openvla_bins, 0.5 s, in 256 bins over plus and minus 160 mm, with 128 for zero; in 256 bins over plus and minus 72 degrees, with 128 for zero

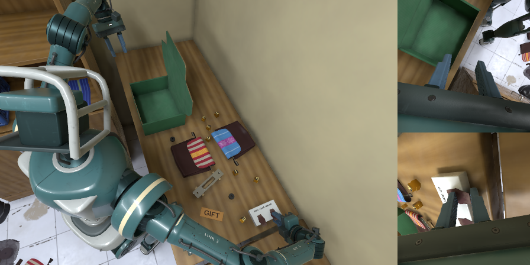R 334 368 917, -26 -8 96, 21 97 14, 23. L -339 -344 902, 19 78 60, -79 48 -38, 41. Base. Camera 965, 8 -53 -85

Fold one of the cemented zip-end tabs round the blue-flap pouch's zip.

128 127 126 116 131 125 28 128 128 128 128 128 128 94 128 128 128
